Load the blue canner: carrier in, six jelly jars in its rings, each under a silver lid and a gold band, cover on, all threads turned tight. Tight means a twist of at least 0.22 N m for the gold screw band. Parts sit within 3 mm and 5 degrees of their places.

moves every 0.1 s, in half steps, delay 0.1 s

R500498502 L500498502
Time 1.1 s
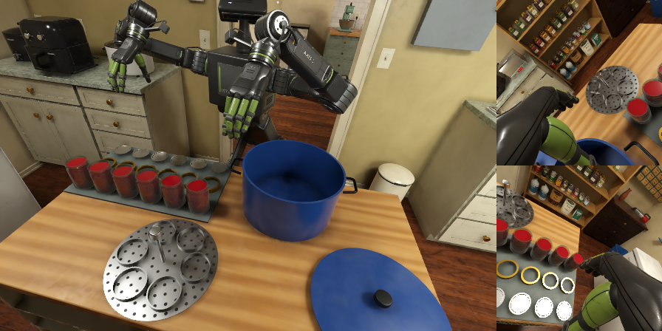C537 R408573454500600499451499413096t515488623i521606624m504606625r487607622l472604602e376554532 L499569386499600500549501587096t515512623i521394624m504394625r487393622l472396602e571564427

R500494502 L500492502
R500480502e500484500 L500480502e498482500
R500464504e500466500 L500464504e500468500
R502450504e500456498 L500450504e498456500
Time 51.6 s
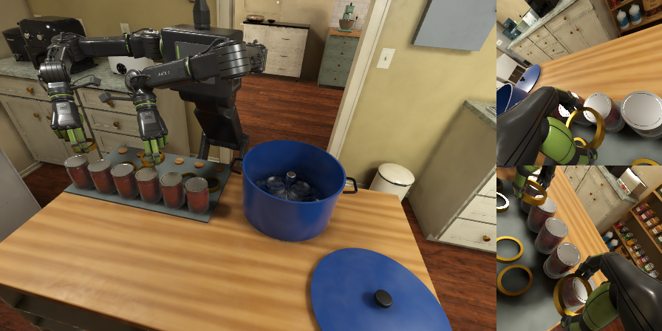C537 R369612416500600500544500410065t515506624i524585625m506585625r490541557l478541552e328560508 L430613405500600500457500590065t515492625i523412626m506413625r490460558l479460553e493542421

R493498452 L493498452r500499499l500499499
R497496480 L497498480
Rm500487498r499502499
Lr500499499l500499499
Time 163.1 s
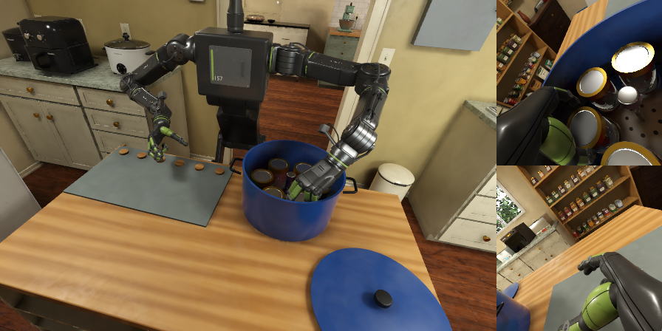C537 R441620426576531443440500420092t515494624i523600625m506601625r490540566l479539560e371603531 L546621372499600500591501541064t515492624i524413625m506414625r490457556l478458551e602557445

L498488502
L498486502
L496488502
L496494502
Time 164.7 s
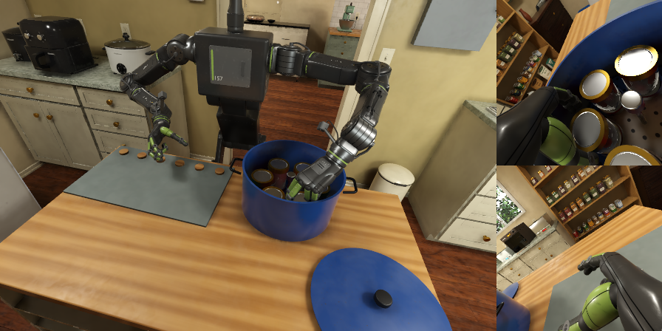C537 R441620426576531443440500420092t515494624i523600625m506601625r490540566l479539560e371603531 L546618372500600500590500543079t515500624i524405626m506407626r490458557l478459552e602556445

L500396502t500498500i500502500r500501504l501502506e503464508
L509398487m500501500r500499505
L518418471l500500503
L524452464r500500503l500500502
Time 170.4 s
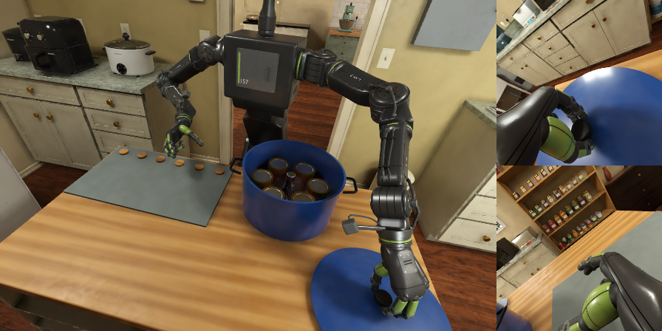C537 R453619429562531428424500435092t515494624i523600625m506601625r490540566l479539560e407603547 L582637313500600500476500597030t515479625i524435626m506433626r490460565l479461559e599560405

Lt502476493i499508497m499510496r500500497
Lt502480495i499509498m500511496r500500497l501499498
Li499510498l500500498
Lr500500497l500500498
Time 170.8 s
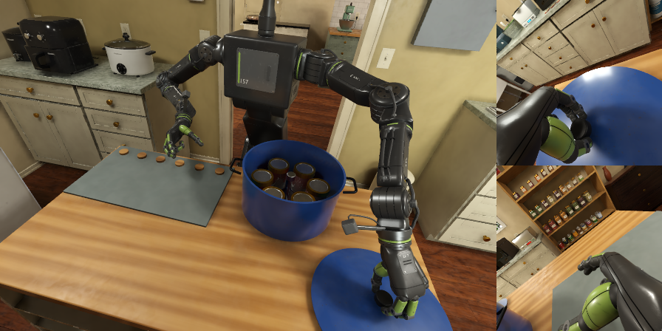C537 R453619429562531428424500435092t515494624i523600625m506601625r490540566l479539560e407603547 L582637313500600500476500597028t515476624i524434625m506432625r490460562l479460556e599560405

L498494504l500500498
L498486504r500499497l500499498
L500470502l500499498
L500442502t502477493i498510496m499513495l500499498
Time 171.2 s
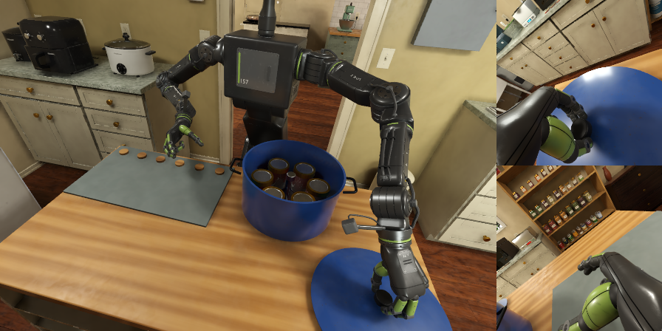C537 R453619429562531428424500435092t515494624i523600625m506601625r490540566l479539560e407603547 L582637313501600500476500597028t515476624i524435626m507432625r490459559l479460553e599559405

L498416504t502474492i498512496m499514495r499499498
L498394504t502471491i498513496m499515494l500499499e515452509
L496382504r500499499e511446511
L495378510500498500500r500498499
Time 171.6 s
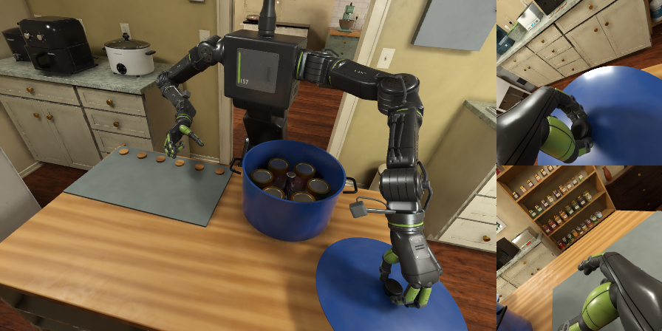C537 R453619429562531428424500435092t515494624i523600625m506601625r490540566l479539560e407603547 L582622313500600500476500597027t515476624i524435625m506433626r490458556l478459551e603552407

L489384519
L478394538
L466410560
L455436581e536468532
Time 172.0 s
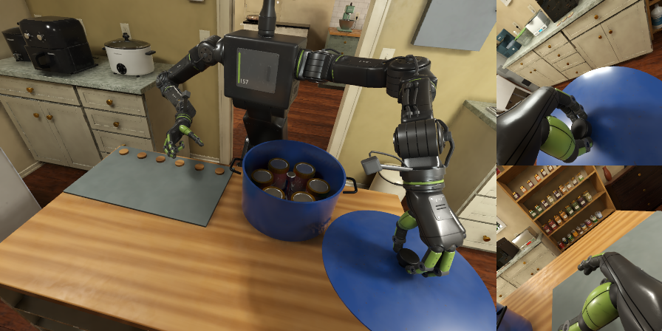C537 R453619429562531428424500435092t515494624i523600625m506601625r490540566l479539560e407603547 L580598317501600500475501597027t515476624i524435625m506433625r490457556l478458551e607542411

L446462594502500502500e536478532
L443484602e532488528
L441494602e526492522
L441500602e517492517
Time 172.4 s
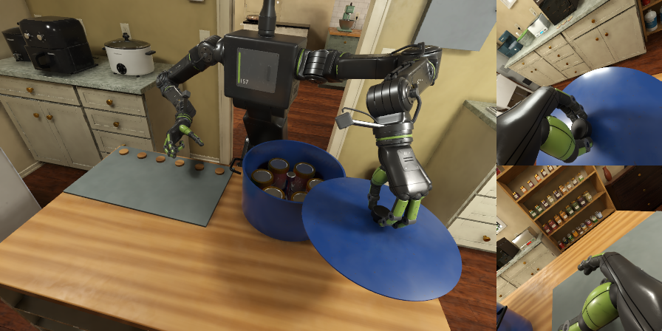C537 R453619429562531428424500435092t515494624i523600625m506601625r490540566l479539560e407603547 L570589335500600500475500597027t515476624i524435625m506433625r490457556l478458551e615537418

L439498602
L441500604
L441498604
L441500604
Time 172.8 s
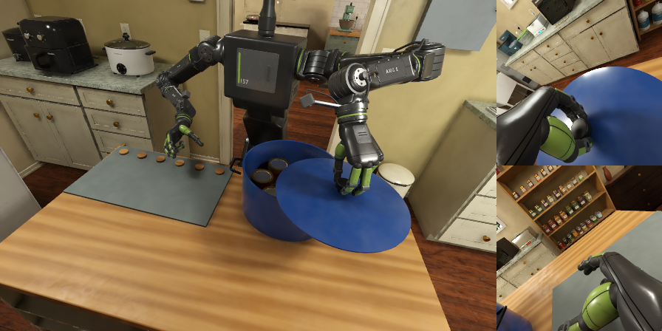C537 R453620429562531428424500435092t515494624i523600625m506601625r490540566l479539560e407603547 L559589354500600499475501597027t516476624i524435625m506433626r490457556l478458551e618536421

L439498602e475476490
L439498602e467468486
L441498600e459468483
L450500588e457470483
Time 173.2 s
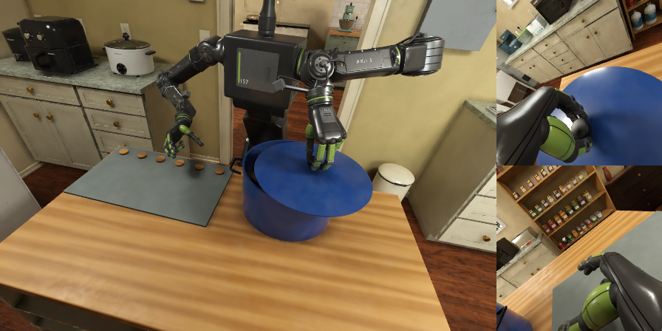C537 R453619429562531428424500435092t515494624i523600625m506601625r490540566l479539560e407603547 L546589379500600500475500597027t515476624i524435625m506433625r490457556l478458551e615532419

L460500569500500500500
L475504546
L488508525502500500500
L495506510
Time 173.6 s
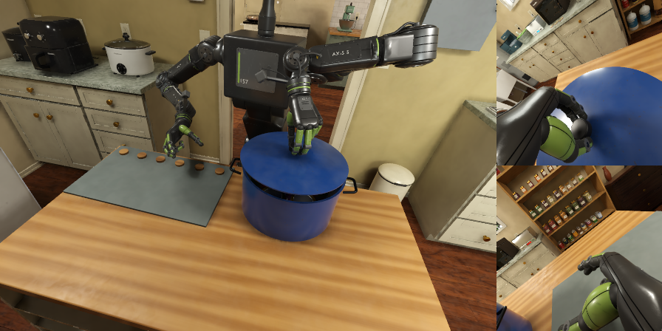C537 R452619429562531428424500435092t515494624i523600625m506601625r490540566l479539560e407603547 L537590393500600499475501597027t515476624i524435625m506433626r490457556l478458551e607527416

hold
hold
hold
L510506501
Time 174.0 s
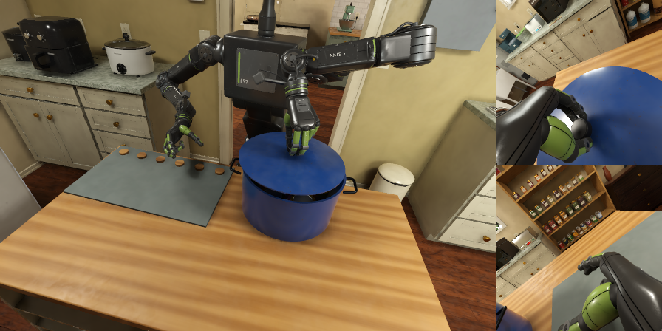C537 R453620429562531428424500435092t515494624i523600625m506601625r490540566l479539560e407603547 L536591394500600500475500597027t515476624i524435625m506433626r490457556l478458551e605527415

L516516499
L514518499
L506514502
L500512502
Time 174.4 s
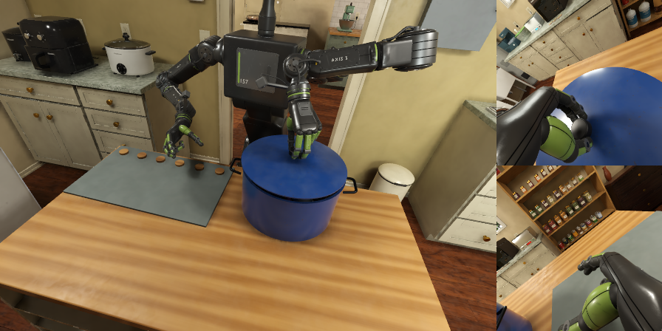C537 R453619429562531428424500435092t515494624i523600625m506601625r490540566l479539560e407603547 L539594394500600500475500597027t515476624i524435625m506433625r490457556l478458551e607529415

L498512502
L500508502
L500504504
hold
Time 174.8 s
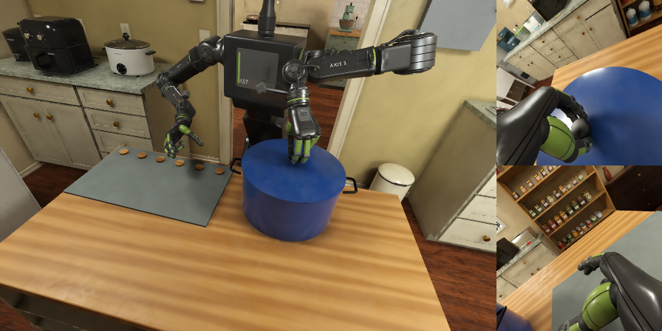C537 R452620429562531428424500435092t515494624i523600625m506601625r490540566l479539560e407603547 L539598394500600500475500597027t515476624i524435625m506433625r490457556l478458551e607531414

L502500502
hold
hold
L500500502500498500500t501478493i498509497m500512495
L500498502500496500500t500492498i499503499m500504498
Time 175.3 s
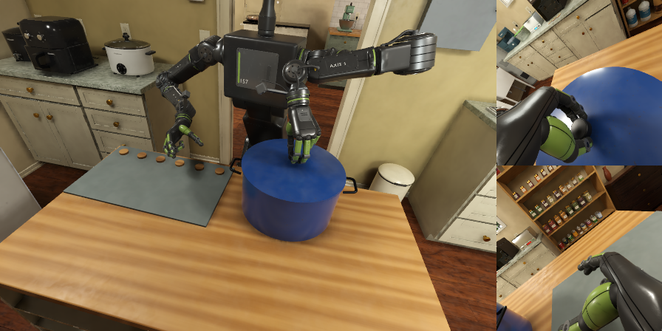C537 R452619429562531428424500435092t515494624i523600625m506601625r490540566l479539560e407603547 L539598394500600500476500597027t515476624i524435625m506433625r490457556l478458551e607531414

L500496502t500501500i500499500m500499500
L502492502500498500500t500503500i500497500m500497500
L502478504t501505500i500495500m500495500
L498460504t500515500i500482500m500484500r500502504l501502502
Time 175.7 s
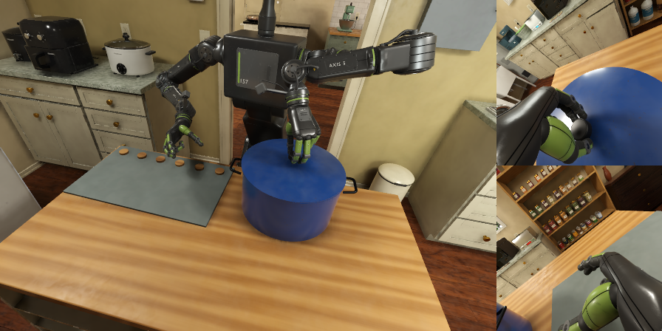C537 R453620429562531428424500435092t515494624i523600625m506601625r490540566l479539560e407603547 L539597394500600500474500596032t515478624i524433625m506431626r490457556l478458551e606531414

L486434501t500518500i500479500m500481500l501503503e491464511
L466416500t500513500r500502507l500501503e473448510
L438422498t500505500r500500504l500501506
L420442497r500500502
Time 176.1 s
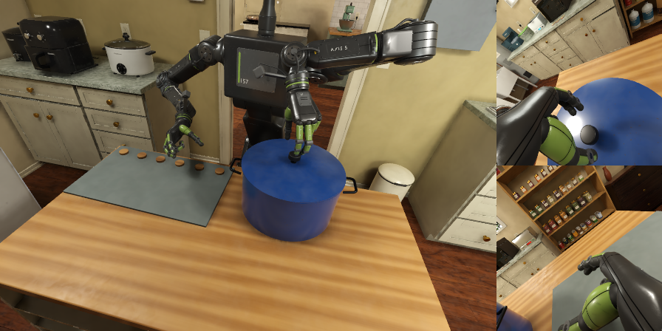C537 R453619429562531428424500435092t515494624i523600625m506601625r490540566l479539560e407603547 L535585394500600500473500596068t515495625i524412625m506412626r490459560l479461554e604524416

L430464497r500500502
L454480499r500500502l500500502
L480490499r500500502
Lr500500502
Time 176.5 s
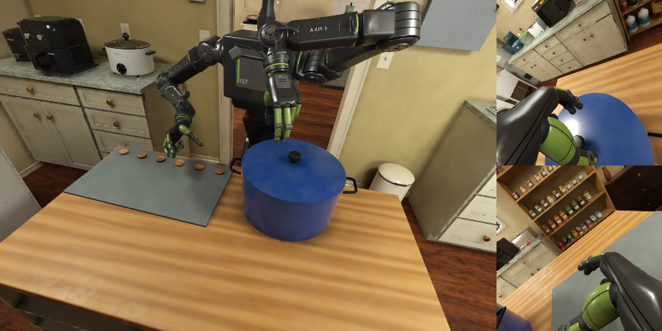C537 R452620429562531428424501435092t515494624i523600625m506601625r490540566l479539560e407603547 L521576393501600500473500596070t515496625i524411625m506410625r490459564l478461559e590517414

hold
L504498502r500501501
hold
hold
